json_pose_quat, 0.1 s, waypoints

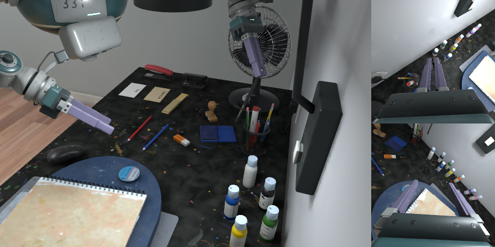R 326 -6 254, 29 75 -60, 93 -8 35, 80. L 355 378 331, 64 2 -77, 26 -95 19, 6. Camera 918 -72 642, -76 34 -56, 40 92 1
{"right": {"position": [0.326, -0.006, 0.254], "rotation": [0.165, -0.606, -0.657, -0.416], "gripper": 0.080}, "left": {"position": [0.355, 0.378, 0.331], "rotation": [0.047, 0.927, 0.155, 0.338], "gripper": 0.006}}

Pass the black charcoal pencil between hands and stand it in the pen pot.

{"right": {"position": [0.326, -0.005, 0.254], "rotation": [0.165, -0.608, -0.656, -0.416]}, "left": {"position": [0.325, 0.438, 0.350], "rotation": [-0.017, 0.920, 0.092, 0.381], "gripper": 0.000}}
